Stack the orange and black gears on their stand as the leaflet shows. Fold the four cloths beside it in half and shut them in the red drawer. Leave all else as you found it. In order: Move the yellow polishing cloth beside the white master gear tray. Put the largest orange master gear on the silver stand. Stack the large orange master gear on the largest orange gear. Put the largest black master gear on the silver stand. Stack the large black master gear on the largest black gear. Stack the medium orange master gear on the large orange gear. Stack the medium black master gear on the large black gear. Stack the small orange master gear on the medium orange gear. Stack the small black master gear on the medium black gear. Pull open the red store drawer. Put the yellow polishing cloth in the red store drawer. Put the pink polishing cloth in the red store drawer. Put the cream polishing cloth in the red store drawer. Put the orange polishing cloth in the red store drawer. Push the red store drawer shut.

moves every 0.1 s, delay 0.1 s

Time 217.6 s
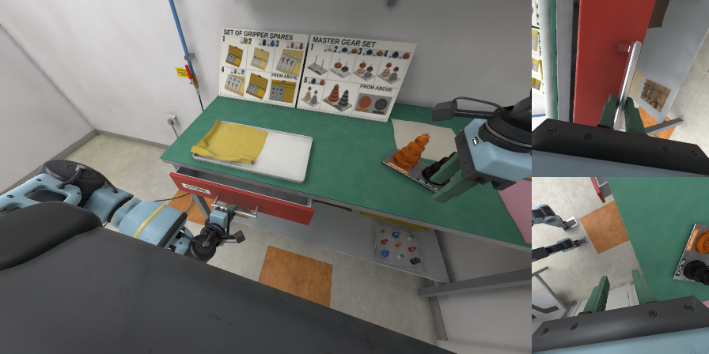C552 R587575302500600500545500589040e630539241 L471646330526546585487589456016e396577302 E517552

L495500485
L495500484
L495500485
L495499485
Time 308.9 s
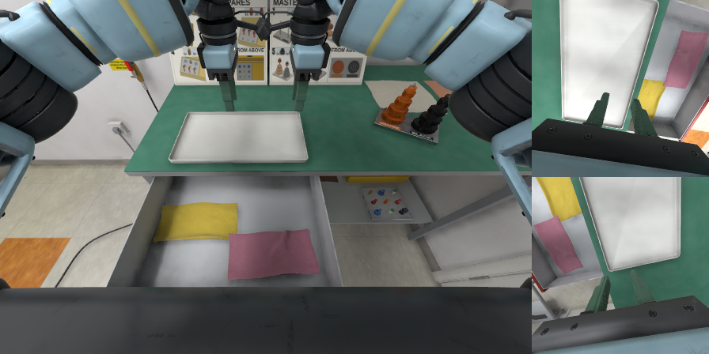C555 R519564353500600499499501600037e573526300 L479562353501600499500499400039e425526298 E500554

R499496515 L500495515
R499498507 L500498507
L500500502
hold
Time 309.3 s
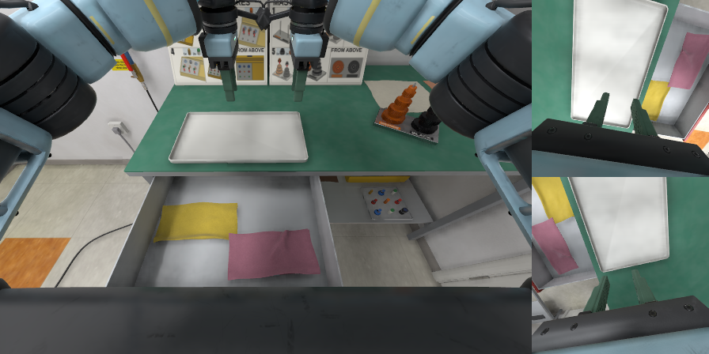C555 R519562359500600499499501600040e566525300 L479560358500600499500499400039e433525299 E500554

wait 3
B500499500
B500497500
B501493500
B501489500
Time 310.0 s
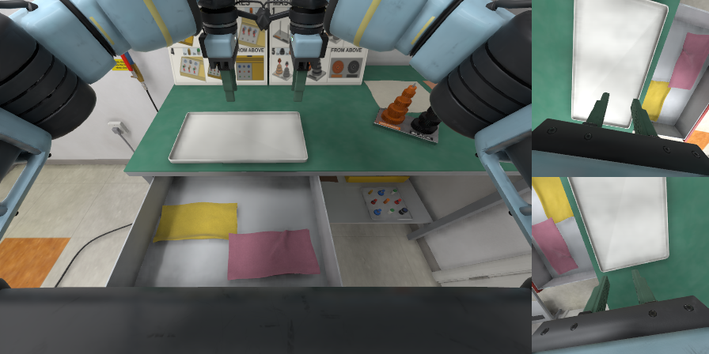C555 R519562359500600500499500600040e566525300 L479560358500600500500500400039e433525299 E500554

B501485499
B501482499
R501500500 B501479499
B502476500
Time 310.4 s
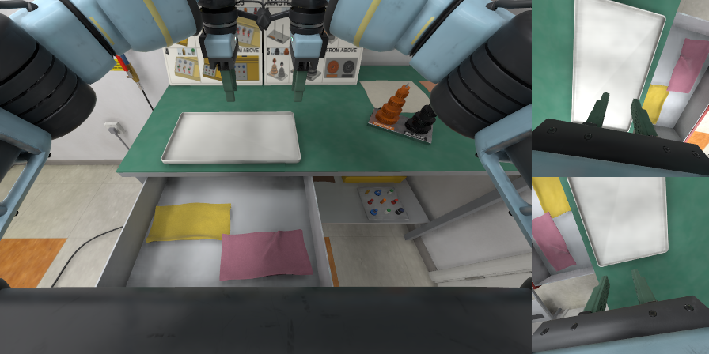C555 R519562359500600500499500600040e566525300 L479560358500600500500500400039e432525299 E500554

B502473500
B502471499
B502469499
B502466499
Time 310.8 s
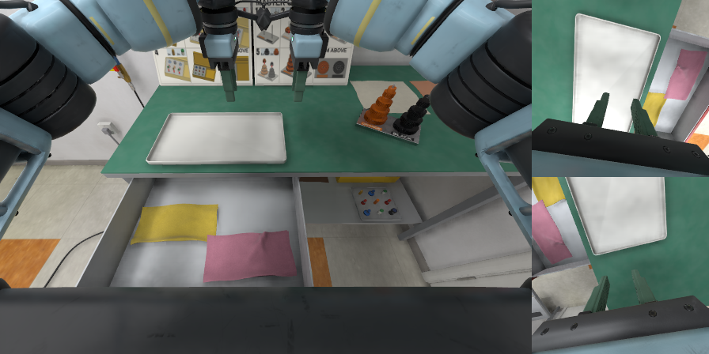C555 R519562359500600500499500600040e566525300 L479560358500600500500500400039e432525299 E500554

B502464499
B503463499
B503462499
B503461499
